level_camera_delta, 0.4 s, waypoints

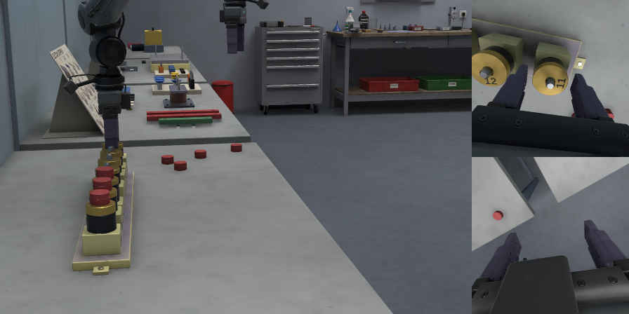R -1 143 2086, 0 100 0, 20 0 98, 94. L -287 317 1541, 0 100 0, -14 0 99, 62. Base. Camera 415, 0 22 97, 100 1 0

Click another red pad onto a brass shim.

R500500500 L499448500 B500500500
